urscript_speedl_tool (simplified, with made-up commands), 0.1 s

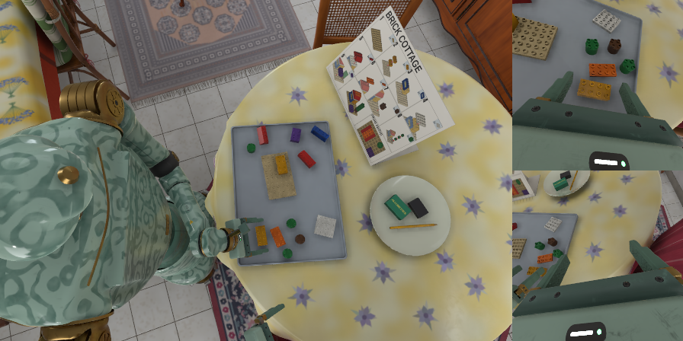R 93 873 -209, 70 64 30, 40 0 -92, 110. L 25 988 41, 75 65 12, 16 -1 -99, 85. Base. Camera 1039, 1 97 25, 100 -1 0

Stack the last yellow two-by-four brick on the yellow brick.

right: speedl(in_tool([0.000, 0.000, 0.000, 0.00, 0.00, 0.00]), a=5)
right: rq_move(0)
left: speedl(in_tool([-0.043, 0.000, 0.033, 0.00, 0.00, 0.00]), a=5)
left: rq_move(57)
set_base([0.000, 0.000, 0.00])
